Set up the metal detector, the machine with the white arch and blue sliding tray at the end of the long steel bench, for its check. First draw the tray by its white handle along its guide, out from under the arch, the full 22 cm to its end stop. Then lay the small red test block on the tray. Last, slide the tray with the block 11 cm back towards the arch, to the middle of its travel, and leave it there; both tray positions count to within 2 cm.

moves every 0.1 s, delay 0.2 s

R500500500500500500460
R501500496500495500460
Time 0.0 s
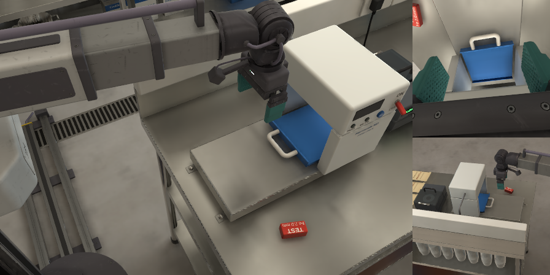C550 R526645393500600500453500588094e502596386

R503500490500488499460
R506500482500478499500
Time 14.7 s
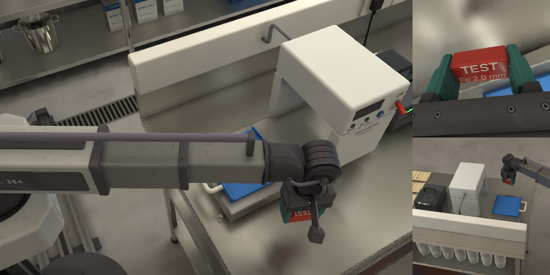C550 R549687348500600500401500487059e524638349

hold
R494500508500498500500
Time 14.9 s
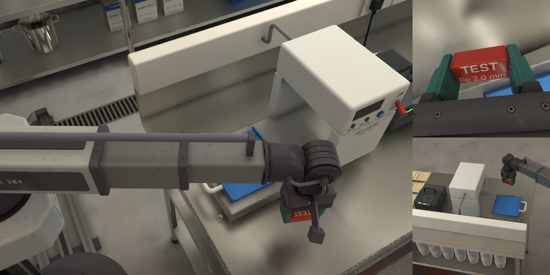C550 R549687348500600500401500487059e524638349

R487500518500496500500
R479500528500493500500
R475500534500491500500
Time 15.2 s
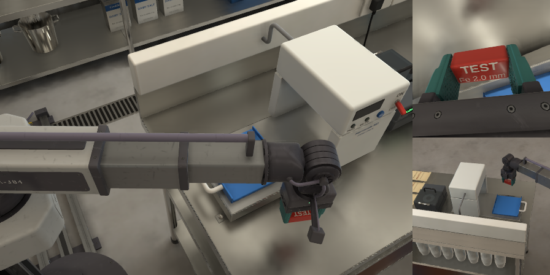C550 R548687349500600500401500486059e523638350

R472500539500490500500
R471500542501490500500
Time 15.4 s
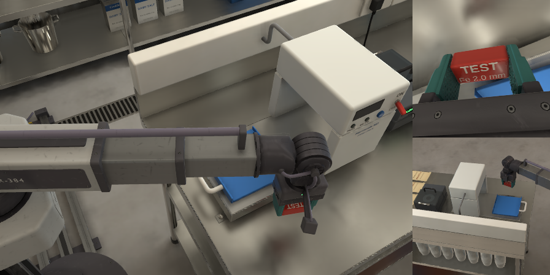C550 R544687355500600500402500482059e519638354

R470500542501489500500
R470500542501489501500
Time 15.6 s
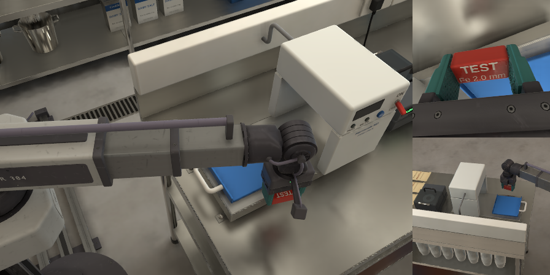C550 R539687362500600500403500475059e514638361

R471500540500490501500
R474500536500491500500
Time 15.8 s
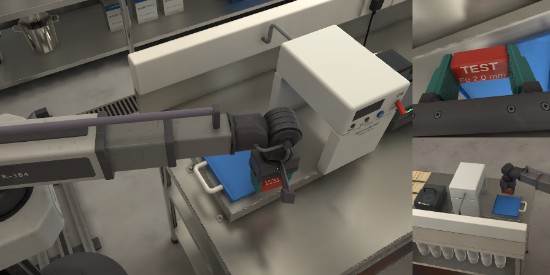C550 R533687371501600500405500468059e508638368

R480500528500493500500
R486500520501495500500
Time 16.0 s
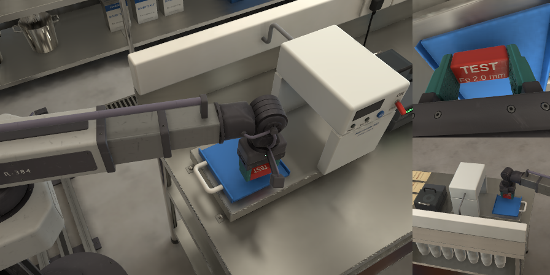C550 R527687379500600500408500461059e503638375

R493500511501497501500
hold
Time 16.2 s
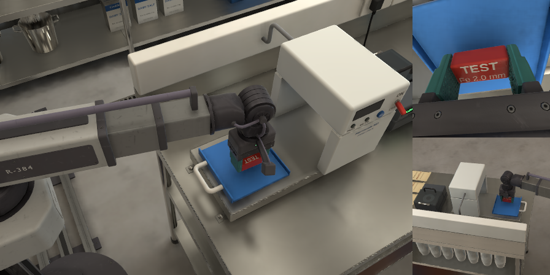C550 R523687386500600500410500456059e498638380

hold
hold
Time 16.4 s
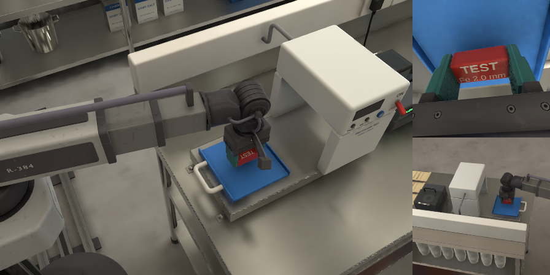C550 R521687388500600500411500454059e497638382

R500502500
R500508500e499508500
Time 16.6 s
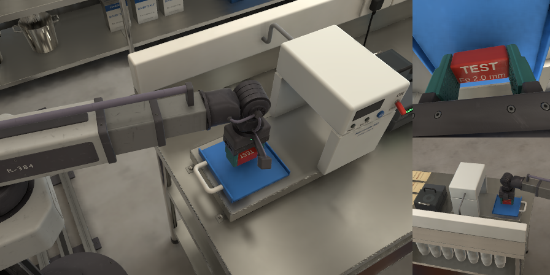C550 R521687388500600500412500453059e497638382

R500514500e499514500
R500515500e499515500
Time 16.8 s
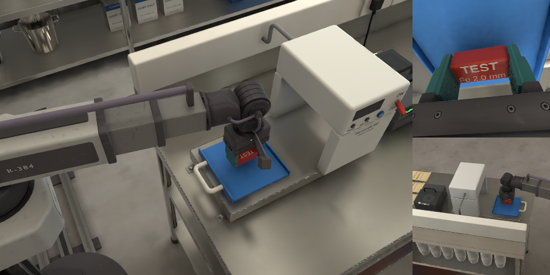C550 R521687388499600500412500453059e497638382

R500510500e499510500
hold
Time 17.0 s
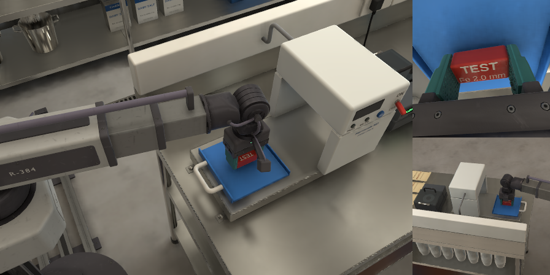C550 R521690388500600500412500453059e497641382

hold
R500500500500500500500
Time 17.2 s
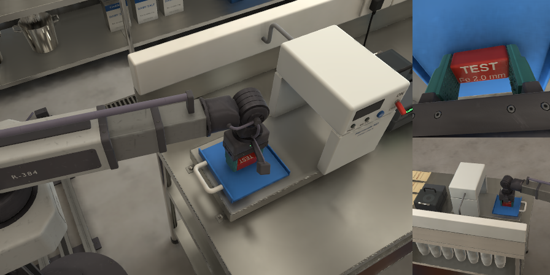C550 R521692388500600500411500453059e497643382

hold
hold
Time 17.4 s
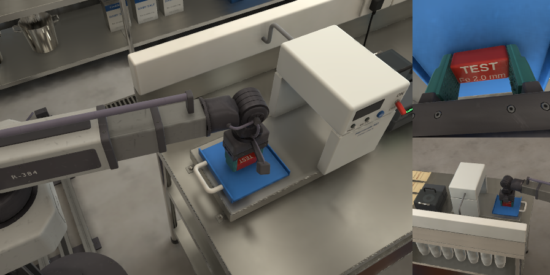C550 R521692388500600500412500453059e497643382

R500500500500500500515
hold
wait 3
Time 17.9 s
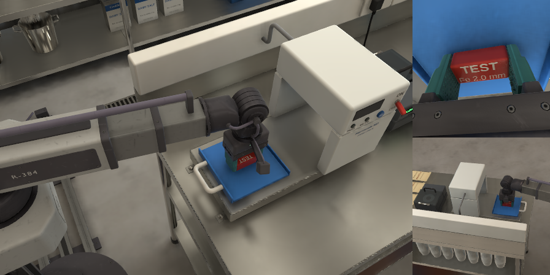C550 R521692388500600500412500453059e497643382

hold
hold
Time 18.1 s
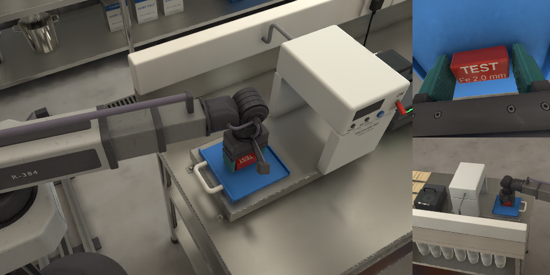C550 R521692388500600500412500453074e497643382

hold
R500498500
R500493500e500493500
R500485500e500485500
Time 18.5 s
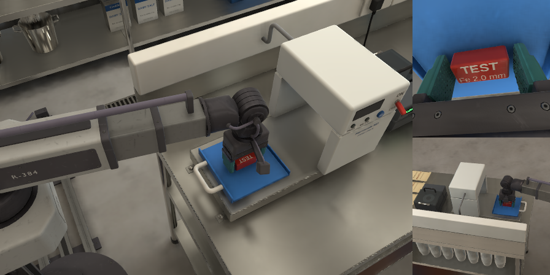C550 R521692388500600500412500453074e497643382

R500480500e500480500
R500481500e500481500
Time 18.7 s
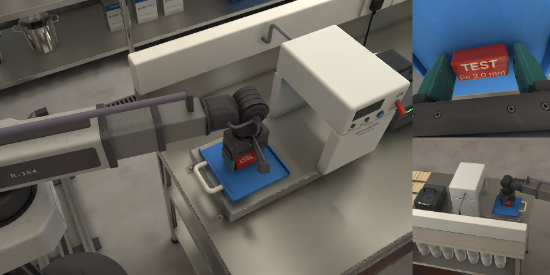C550 R521690388500600500412500453074e497642382

R500488500e500488500
hold
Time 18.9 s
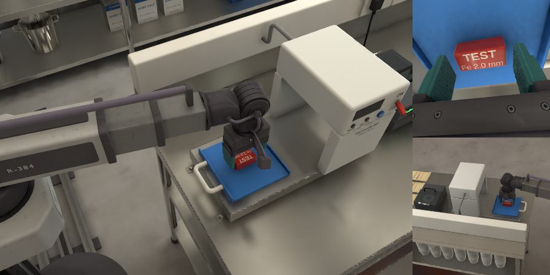C550 R521687388500600500412500453074e497638382

hold
hold
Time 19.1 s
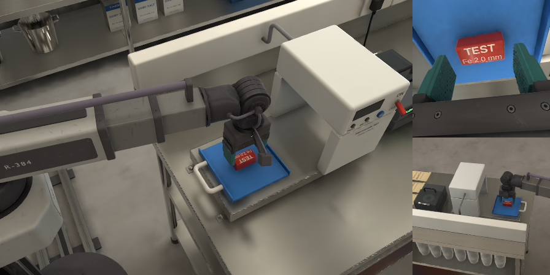C550 R521684388500600500412500453074e497635382

hold
R491500495500500500460
R480500489500500500460
